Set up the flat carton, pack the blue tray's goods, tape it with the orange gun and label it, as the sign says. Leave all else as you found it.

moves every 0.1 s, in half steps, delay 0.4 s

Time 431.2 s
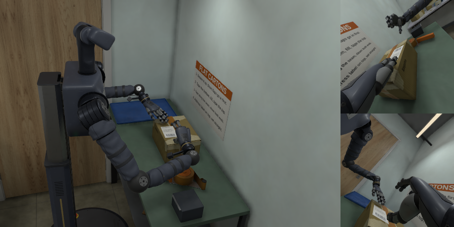C530 R524733602472546584486411544069t515505625i524589625m506589625r490541566l478539559e485730502 L495758671520596482428527565030t555396574i527356597m505346602r482357600l460377585e392727686

L494468524500500502500
Lr500496495
hold
hold
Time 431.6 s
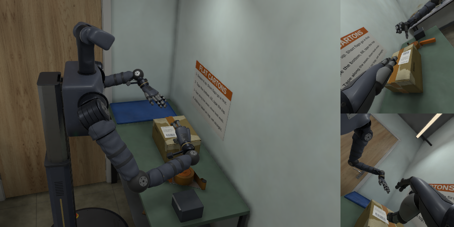C530 R524732602472546584486411544069t515505625i524589625m506589625r490541566l478539559e485730502 L491739683518597484428524565030t555396574i527356597m505347602r482359603l460377585e392717695

hold
hold
R500498498 L500502500
hold
hold
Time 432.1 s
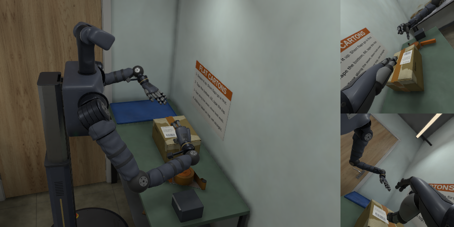C530 R524732602472546584486411544069t515505625i524589625m506589625r490541566l478539559e485730502 L490737684517597484428523565030t555396574i527356597m505347602r483358601l460377585e392715697

hold
L511520461
L522542424
L527548409500500498500
R502500498 L527546409497500496500
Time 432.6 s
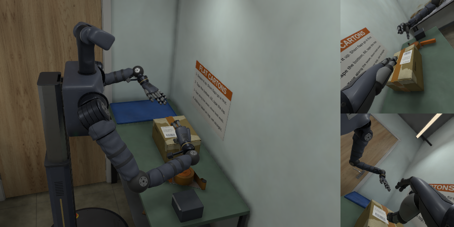C530 R524732602472546584486411544069t515505625i524589625m506589625r490541566l478539559e485730501 L490738684517597484428523565030t555396574i527356597m505347602r483358601l460377585e392715697

L525548410e517544462
L524548412e520546457
L526548411499498496500e520546455
L524548414e520544455
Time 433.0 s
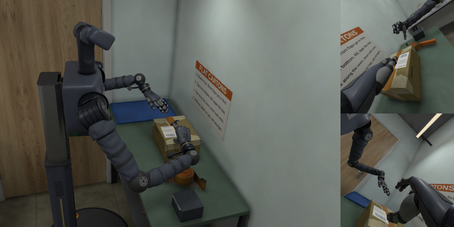C530 R524732602472546584486411544069t515505625i524589625m506589625r490541566l478539559e485730501 L495746669517597484428523565030t555396575i527356597m505347602r483358601l460377585e394720694

L518550433498500498500e512534459
L510548459
L505540483
L499530496
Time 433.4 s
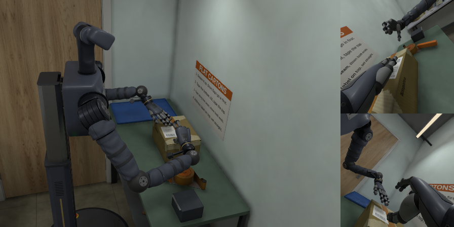C530 R524732602472546584486411544069t515505625i524589625m506589625r490541566l478539559e485730502 L500757650519597483428525564030t555396575i527356597m505347602r483358601l460377585e398729685

L498520500
L500516500r500499499
L500514500m500503503r500500499
L500510500i500502502m500504504r500503503
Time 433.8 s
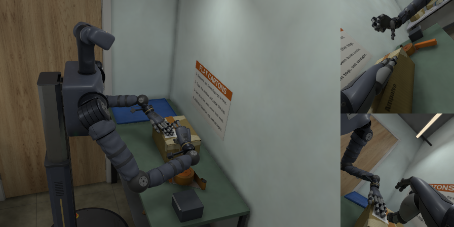C530 R524732602472546584486411544069t515505625i524589625m506589625r490541566l478539559e485730501 L503765642520596482428527564030t555396574i527356597m505346601r483356599l460377585e400734678

L498496500m499504505r500503502
L497484505i500503503m499503504r500504503
L488484533i500501502m500503504r500500497
L480486563i500499500
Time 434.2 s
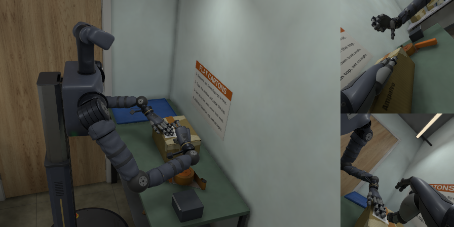C530 R524732602472546584486411544069t515505625i524589625m506589625r490541566l478539559e485730502 L503766642522596481428529563032t555396575i527355595m505344599r483354596l460377585e399735678

L475492572m500500499r500497495
L479500561m500499498r500499499
L488516535i500499498m500498498r500499501e486496503
L498528511r500501502
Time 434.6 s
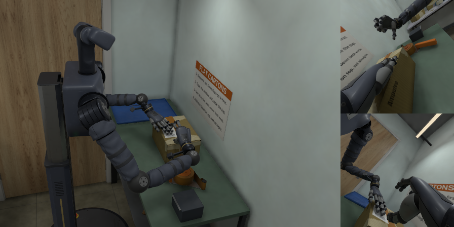C530 R524732602472546584486411544069t515505625i524589625m506589625r490541566l478539559e485730501 L501764647520596482428527564029t555396574i527357598m504348603r483357600l460377585e399733680

L500522500m500500501r500500501
L498516498i500500499m500502503
L500514498m500502503
Lm500504504r500502502
